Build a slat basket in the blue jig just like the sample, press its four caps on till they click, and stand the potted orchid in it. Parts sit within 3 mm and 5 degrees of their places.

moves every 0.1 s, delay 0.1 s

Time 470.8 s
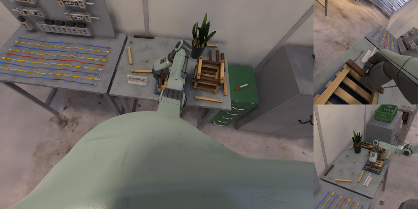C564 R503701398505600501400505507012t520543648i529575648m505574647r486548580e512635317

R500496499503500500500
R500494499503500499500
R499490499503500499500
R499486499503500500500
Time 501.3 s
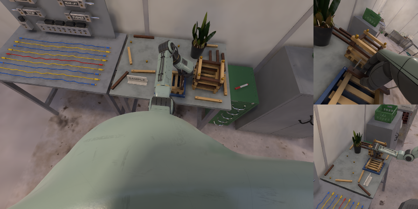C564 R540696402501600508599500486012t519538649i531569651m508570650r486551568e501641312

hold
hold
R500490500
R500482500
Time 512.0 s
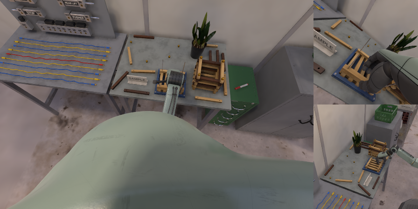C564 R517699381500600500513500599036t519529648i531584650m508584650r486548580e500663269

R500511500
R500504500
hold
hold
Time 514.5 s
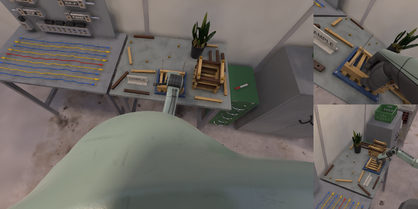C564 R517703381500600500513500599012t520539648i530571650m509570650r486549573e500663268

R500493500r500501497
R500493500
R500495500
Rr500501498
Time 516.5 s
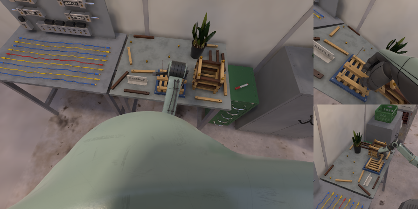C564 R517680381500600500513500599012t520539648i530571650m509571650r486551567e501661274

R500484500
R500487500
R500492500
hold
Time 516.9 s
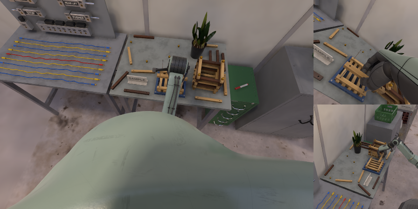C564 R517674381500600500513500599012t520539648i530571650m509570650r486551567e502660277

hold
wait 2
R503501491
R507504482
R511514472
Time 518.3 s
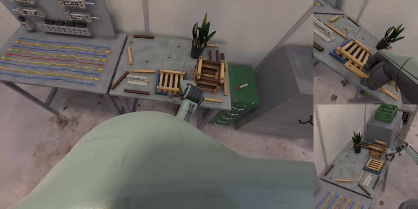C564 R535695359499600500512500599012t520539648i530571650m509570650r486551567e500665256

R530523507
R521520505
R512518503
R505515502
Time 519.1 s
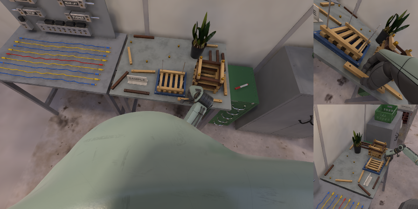C564 R552714363500600501512499599012t520539648i530571650m509570650r486551567e505664261

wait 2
Rt501519494i499491497m499490496
Rt500506498i500497499m500496499
Rt500499500i500501500m500501500
hold
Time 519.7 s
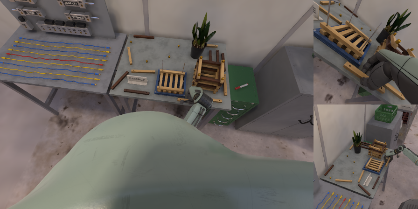C564 R552717363500600501512499599012t520539648i531571650m509571650r486551567e505664261

Ri500501500m500501500
Rt500499500i500501500m500501500
Rt500498500i500503500m500503500
Rt500493500i500507500m500509500r500499503
Rt500490500i500510500m500511500r500498507
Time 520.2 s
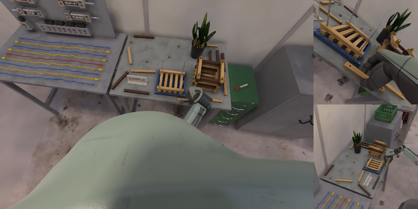C564 R552717363500600501512499599018t520536649i531573650m509573650r486551567e505664261

Rt500493500r500497508
Rt500497500r500498508
Rr500499506
Rm499500499
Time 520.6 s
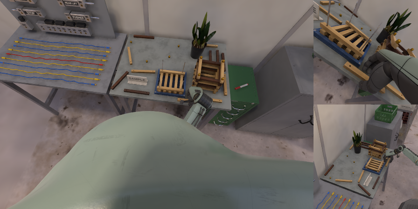C564 R552717363500600501512499599036t519528649i531583650m509584650r486548577e505664261

hold
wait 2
R500497500
R500486500
R500473500
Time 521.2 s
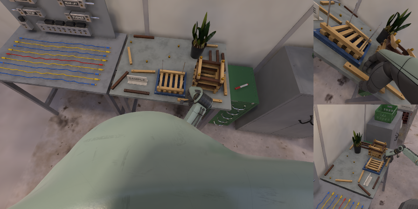C564 R552717363500600501512499599036t519528649i531583650m508584649r486548579e505664261

R500460500
R499452500
R496449499
R489452498
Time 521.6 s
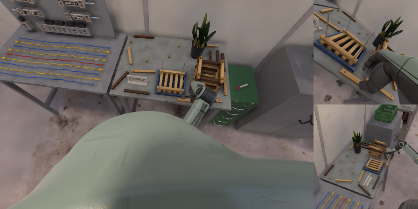C564 R552700363500600502512498599036t519528649i531583650m508584649r486548579e506663262

R475463497
R461477495
R452493492
R449505492499501500500
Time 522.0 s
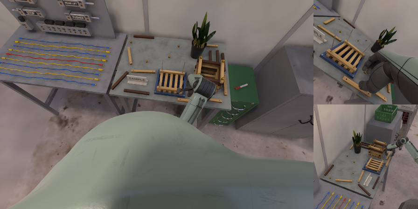C564 R541684361500600502512498599036t519528649i531583650m508584649r486548579e504664262

R449511493
R450513495
R451513498
R450513502
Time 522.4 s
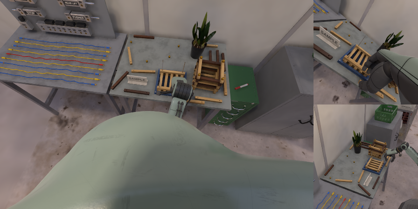C564 R522686358501600501513499599036t519528649i531583650m508584649r486548579e497665252

R450513506
R451513510500500501500
R453512515
R454512519
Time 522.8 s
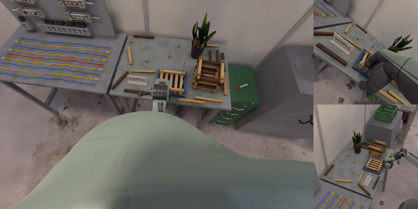C564 R497693360501600500513500599036t520528649i531583650m508584649r486548579e495665249

R455512522500500501500
R456512525
R457511526
R458511526
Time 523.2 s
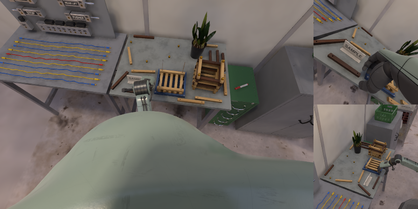C564 R477698369500600500514500599036t519528649i531583650m508584649r486548579e493665258

R463511523
R470511519500500500500
R483512511
R494512504
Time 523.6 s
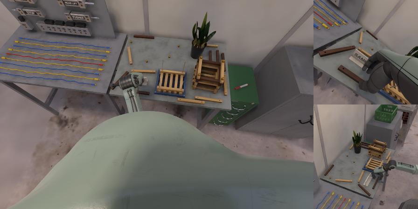C564 R462703378501600500513500599036t520528649i531583650m508584649r486548579e487662269

R500508500501500501500
hold
hold
hold
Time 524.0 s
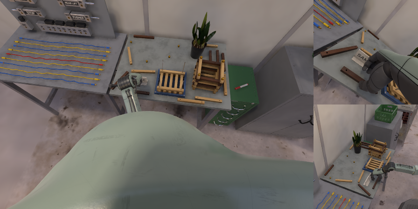C564 R459707380500600500514500599036t519528649i531583650m508584649r486548579e487662269

hold
R500510500
R500519500
R500522500
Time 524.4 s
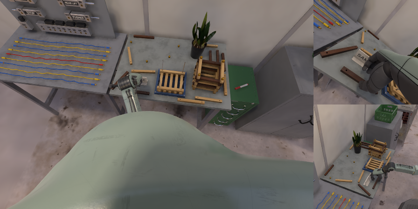C564 R459709380500600500514500599036t520528649i531583650m508584649r486548579e487662269

R500519500500501500500
R500511500
hold
hold
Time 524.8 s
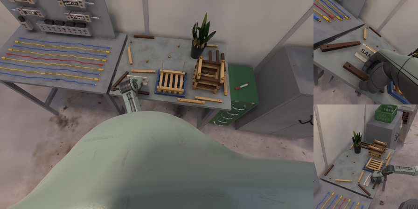C564 R459716380500600500514500599036t519528649i531583650m508584649r486548579e487662268

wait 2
Rt500507501i497496500m498496501
Rt501514498i498492498m498492497
Rt501515498i499492498m498492497
Rt502516497i500492498m499492497
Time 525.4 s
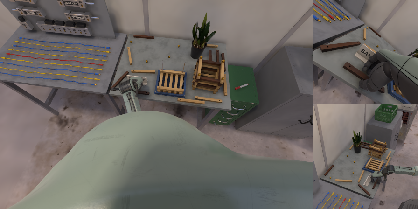C564 R459716380500600500514500599031t520531649i529582650m507582650r486548579e487662268

Rt502513497i499492497m500492496
Rt502515496
Rt501516495m500492496
Ri500493498m500494498
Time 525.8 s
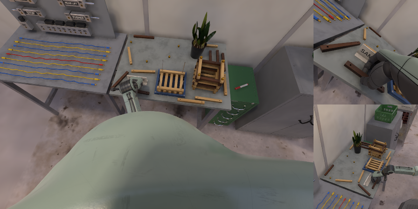C564 R459716380500600500514500599013t521542648i528575648m506574646r486548579e487662268

hold
Rt500516495
hold
hold
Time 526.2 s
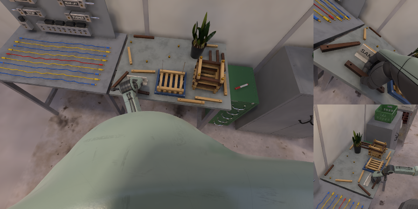C564 R459716380500600500514500599013t521543648i529576648m505575646r486548579e487662268

R500488500500493500500
R500474500500486500500
R500462500499481500500
R501455500499477500500
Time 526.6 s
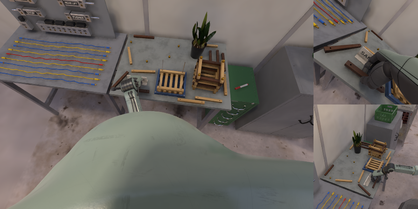C564 R459713380500600500507500600013t521543648i529576648m505575647r486548579e488663268

R500451501499475500500
R500452501499475499500
R502454502498475499500
R506458503498475500500
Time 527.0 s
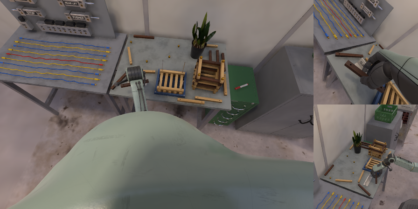C564 R459693380501600500473501596013t521543648i529576648m505575647r486548579e489661274

R513464505498475500500
R520471508498476500500
R528480512498476500500
R535488514498475500500
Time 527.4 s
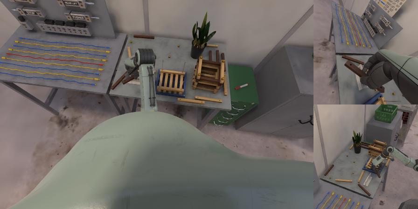C564 R464675382503600499436503576013t521543648i529576648m505575647r486548579e492657287

R541494517498475500500
R545498518498476500500
R547500519499476500500
R546501518499477500500
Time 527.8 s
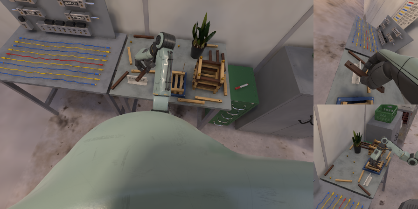C564 R481672389504600498412504547013t521543648i529576648m505575647r486548579e501648303

R540501516499480499500
R533500513500482499500
R524500509500487499500
R516500506500492499500
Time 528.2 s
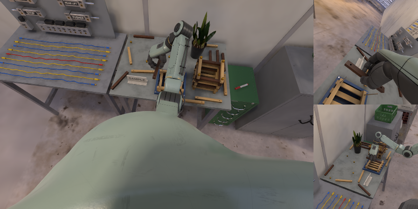C564 R499672397504600498401505516013t521543648i529576648m505575647r486548579e510635316

R508500503
R502499501
hold
hold
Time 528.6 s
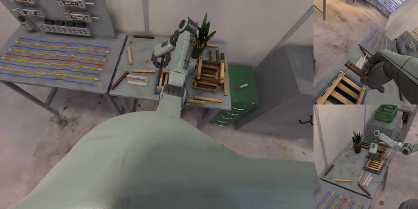C564 R504672398505600498401505509013t521543648i529576648m505575647r486548579e512631320

hold
hold
hold
R500505500500499500500
R500511499
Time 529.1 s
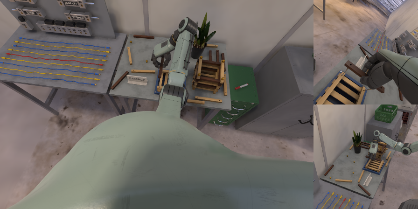C564 R504672398505600498401505509013t521543648i529576648m505575647r486548579e512631320

R500511500
R501508500501500501500
R501507500
R500506500500500500500
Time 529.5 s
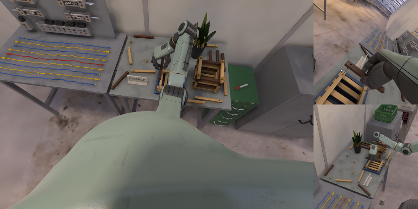C564 R504676398505600499400505508013t521543648i529576648m505575647r486548579e512632319

R499503500
R500501500
hold
hold
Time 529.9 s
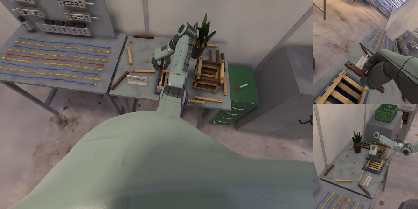C564 R504678398505600499400505508013t521543648i529576648m505575647r486548579e512632319

R500512499
R500525500
R500533500
R500535500
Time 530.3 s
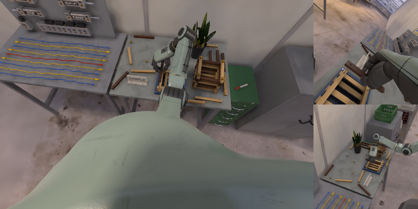C564 R504684398505600499400505508013t521543648i529576648m505575647r486548579e512633319

R500535499
R500532500
R500523500
R500513500
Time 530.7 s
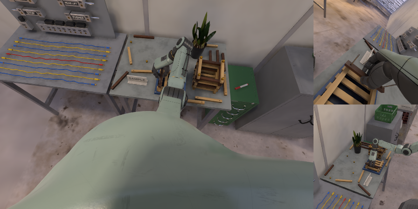C564 R504699398505600498400505508013t521543648i529576648m505575647r486548579e512633319

R500505500
hold
hold
Rt500508498i500496499m500497499
